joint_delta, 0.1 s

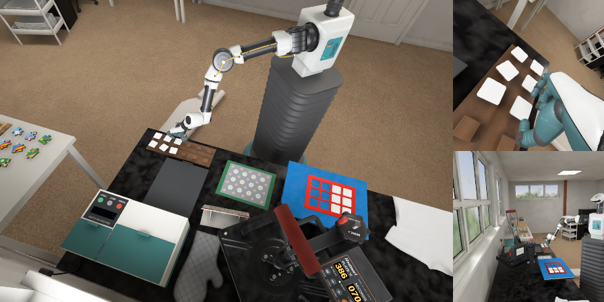R joints -63 71 68 52 -42 136, -41 -777 35, 0 0 -100, -66 -75 0, 28, tips 16 17 107, 16 77 108, 6 43 74, -10 40 66, -21 39 59. Torso joints 426. Base. Camera 793 -896 1124, -50 26 -83, 40 91 4

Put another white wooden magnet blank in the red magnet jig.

R496503501503502502501t499500500i500500500m500500499l500500500 B500500500
